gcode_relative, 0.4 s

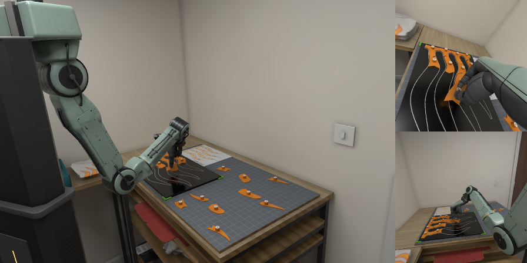R 593 -43 78, -6 15 -99, 89 45 2, 1, tips 20 41 149, 22 70 150, 8 53 81, -13 49 72. Base. Camera -531 -688 628, 88 38 -29, 38 -92 -7

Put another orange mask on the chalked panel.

G91 G1 X7.2 Y50.4 Z-21.2 A0.1 B0.0 C13.6 S0.5
